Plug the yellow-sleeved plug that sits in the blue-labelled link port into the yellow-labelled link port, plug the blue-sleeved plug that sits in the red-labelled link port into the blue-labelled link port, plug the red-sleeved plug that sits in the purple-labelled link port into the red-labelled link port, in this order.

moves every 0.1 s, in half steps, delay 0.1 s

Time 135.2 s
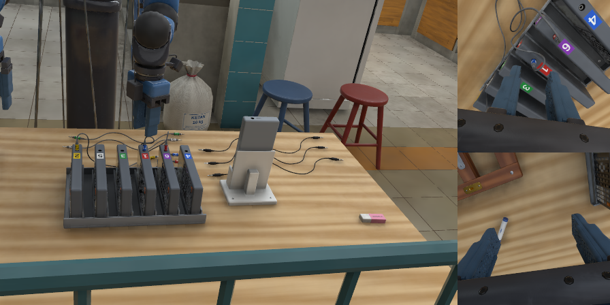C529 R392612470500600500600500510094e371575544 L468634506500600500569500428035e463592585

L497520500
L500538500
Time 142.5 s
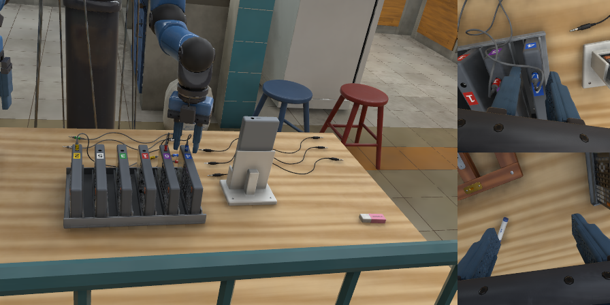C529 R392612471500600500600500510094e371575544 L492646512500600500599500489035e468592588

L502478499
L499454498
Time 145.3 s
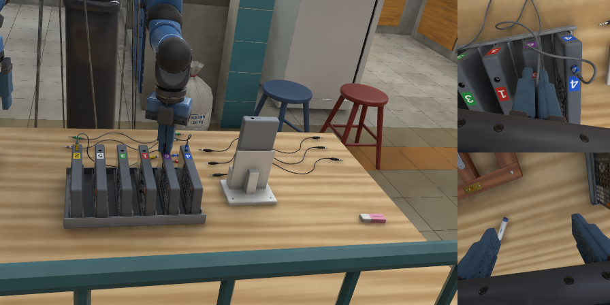C529 R392612470500600500600500510094e371575544 L480646509500600500599500489007e466592587

hold
L500496500
L500492500
L500488500
L498480501
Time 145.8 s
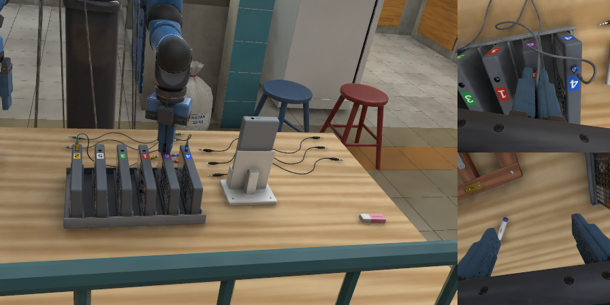C529 R392613470500600500600500510094e371575544 L480646509500600501599500489007e466592587

L498464501
L492452499
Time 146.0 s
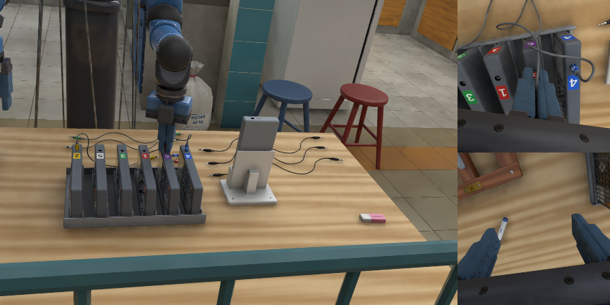C529 R392613470500600500600500510094e371575544 L480645509500600501599500489007e466592587

L467458493
L445470488
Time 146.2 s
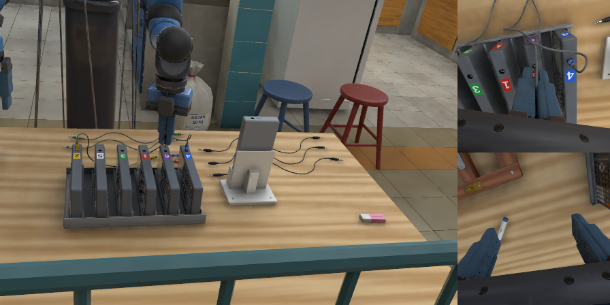C529 R392612471500600500600500510094e371575544 L479639509500600500599500489007e466592587

L446498486
L461520490
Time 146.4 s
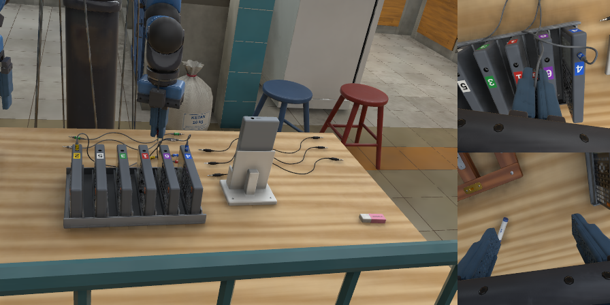C529 R392612471500600500600500510094e371575544 L473636507500600500599500489007e464592585

L481526495
L494522499
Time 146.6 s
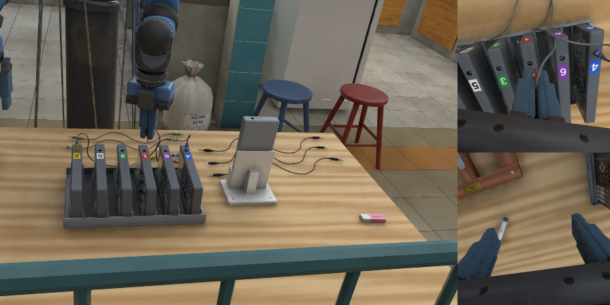C529 R392612470500600500600500510094e371575544 L469638506500600501599500489007e463592584

L500512503
hold
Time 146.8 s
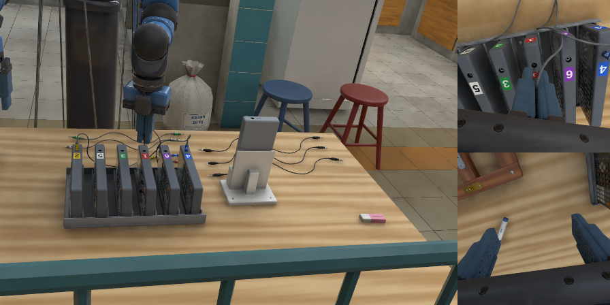C529 R392612470500600500600500510094e371575544 L468641506500600501599500489007e463592585

hold
L500500500
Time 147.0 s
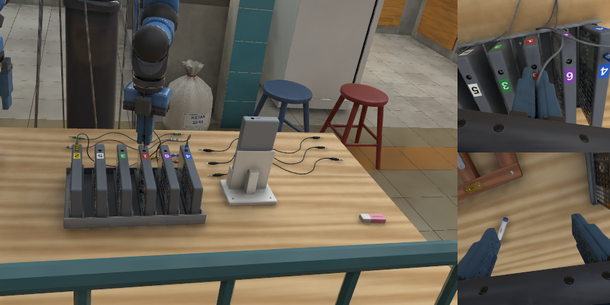C529 R392612471500600500600500510094e371575544 L468641506500600500599500489007e463592585

hold
L500504500
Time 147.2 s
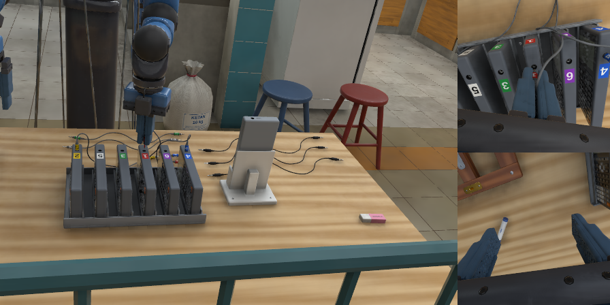C529 R392612470500600500600500510094e371575544 L468641506500600500599500489007e463592585

L501508502
L501510502
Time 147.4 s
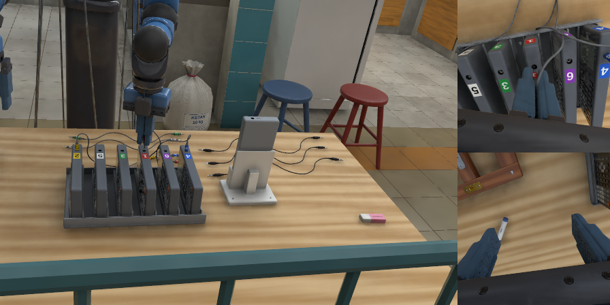C529 R392612470500600500600500510094e371575544 L468641506500600500599500489007e463592585

L500512503
L498512501
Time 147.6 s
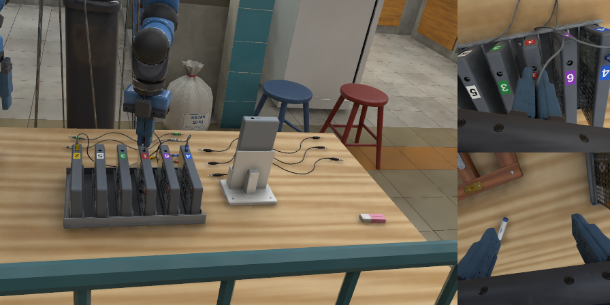C529 R392612470500600500600500510094e371575544 L468643506500600500599500489007e463592585

L500510500
L500512500
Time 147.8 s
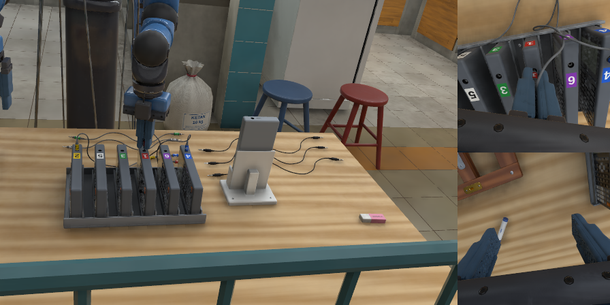C529 R392612471500600500600500510094e371575544 L468644506500600500599500489007e463592585

L501514502
L501514502
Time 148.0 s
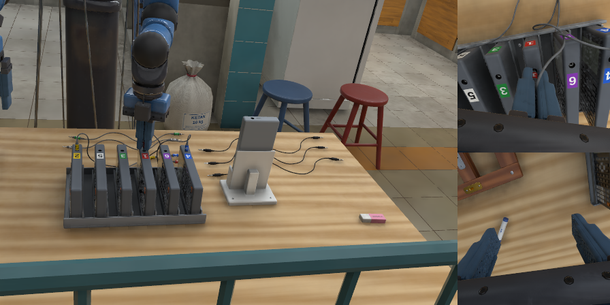C529 R392612471500600500600500510094e371575544 L468645506500600500599500489007e463592585

L501516502
L501520502
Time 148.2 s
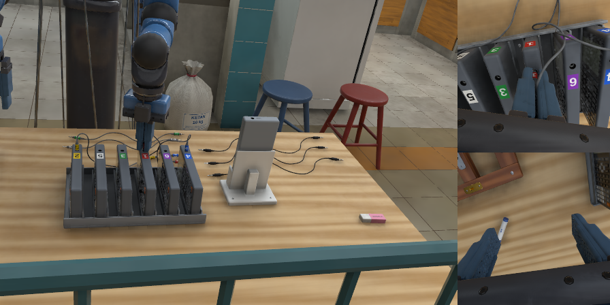C529 R392612471500600500600500510094e371575544 L468645506500600500599500489007e463592585

L501522502
L502500499500500500500
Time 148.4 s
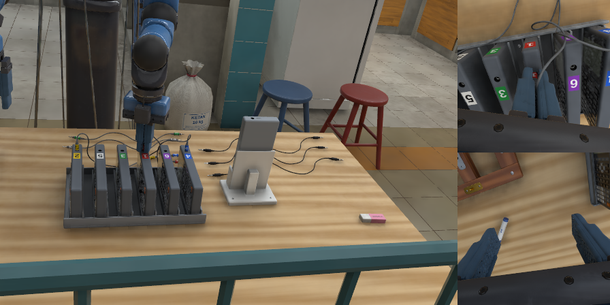C529 R392612471500600500600500510094e371575544 L468646506500600500599500489007e463592585

L500500500
hold
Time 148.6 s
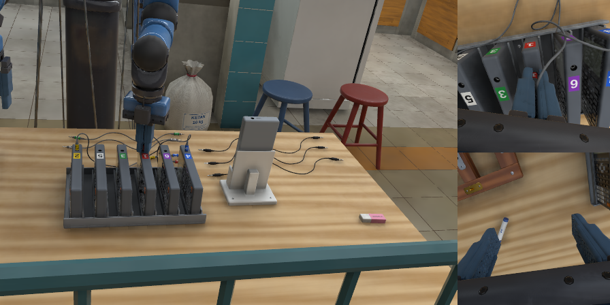C529 R392612471500600500600500510094e371575544 L468646506500600500599500489007e463592585

hold
hold
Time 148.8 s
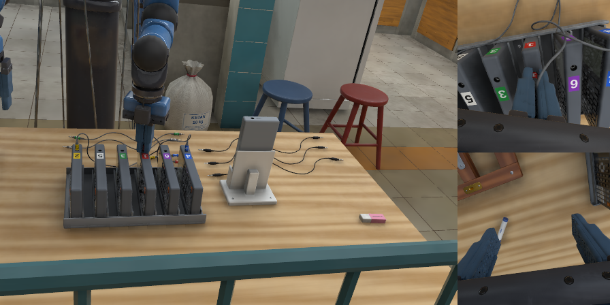C529 R392612470500600500600500510094e371575544 L468646506500600500599500489007e463592585

hold
L501498502
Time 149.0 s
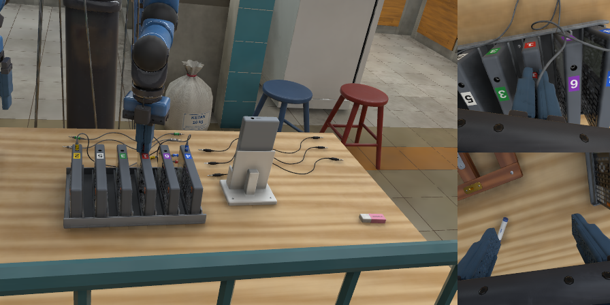C529 R392612471500600500600500510094e371575544 L468646506500600500599500489007e463592585

L501496502
hold
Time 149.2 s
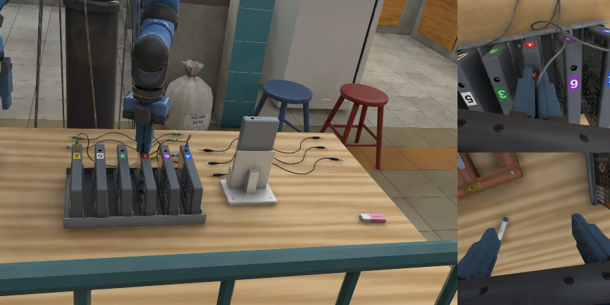C529 R392612470500600500600500510094e371575544 L468646506500600500599500489007e463592586

hold
hold
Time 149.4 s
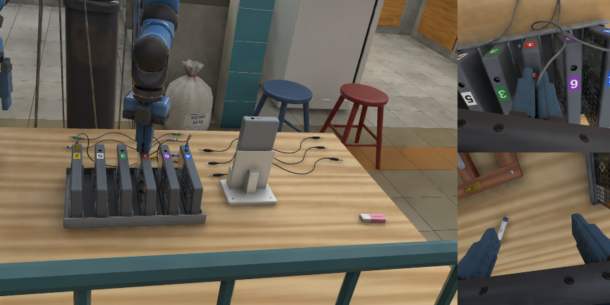C529 R392613470500600500600500510094e371575544 L468646506500600500599500489007e463592586

L500498503
hold
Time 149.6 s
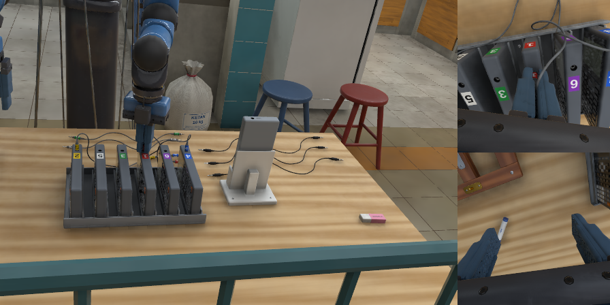C529 R392612470500600500600500510094e371575544 L468646506500600500599500489007e463592586

hold
hold
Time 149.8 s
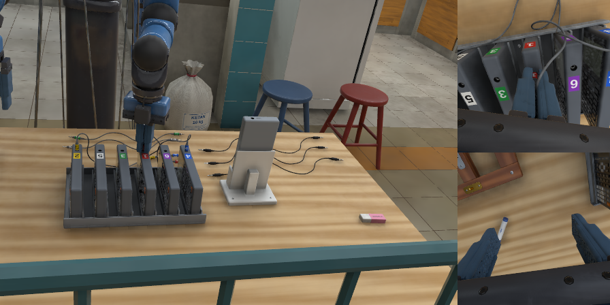C529 R392612470500600500600500510094e371575544 L468646506500600500599500489007e463592586

L500498503500500500528
hold
hold
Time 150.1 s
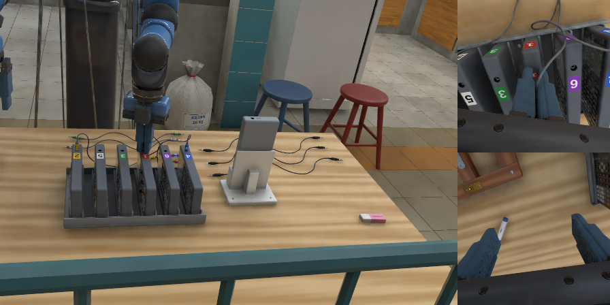C529 R392612470500600500600500510094e371575544 L468646506500600499599500489007e463592586

hold
hold
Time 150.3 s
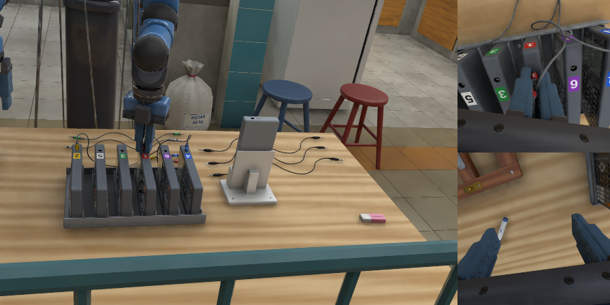C529 R392612470500600500600500510094e371575544 L468646506500600499599500489018e463592586

L500500500
hold
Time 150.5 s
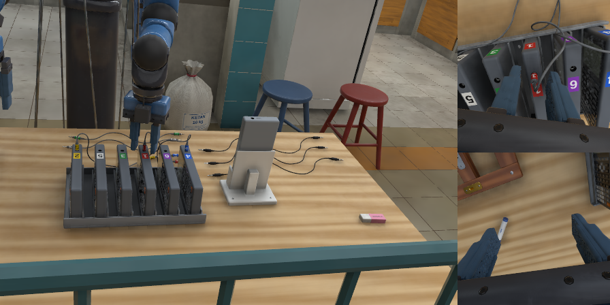C529 R392612471500600500600500510094e371575544 L468646506500600500599500489035e463592586

hold
L500490500
